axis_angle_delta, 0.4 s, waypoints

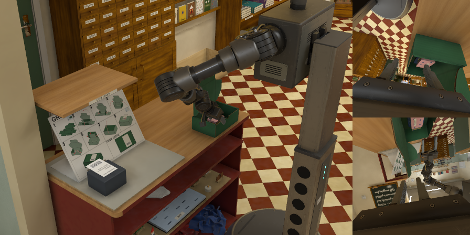R 473 -164 275, 3 97 -26, -100 3 -2, 26. L 349 87 99, -2 -64 -76, 100 -3 0, 65. Base. Camera -655 1751 1213, 52 -69 -50, -80 -60 0

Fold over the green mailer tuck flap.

right position: 0.2 0.6 -0.1; rotation: -0.06 0.99 -0.15 0.3
left position: 0.0 -0.3 -0.4; rotation: -0.02 0.08 1.00 0.2
base: 0.0 0.0 0.0
